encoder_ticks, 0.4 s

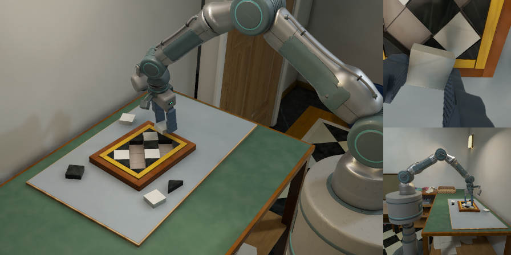R joints 0 53 81 -20 43 121, 694 -54 90, 6 -23 -97, 95 -27 13, 45. Torso joints 231. Base. Camera -73 1024 972, 43 -71 -56, -83 -55 6
2044,2655,2971,1820,2543,3429,45,231,0,0,2048

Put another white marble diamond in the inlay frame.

2024,2668,2980,1846,2611,3767,38,231,0,0,2048
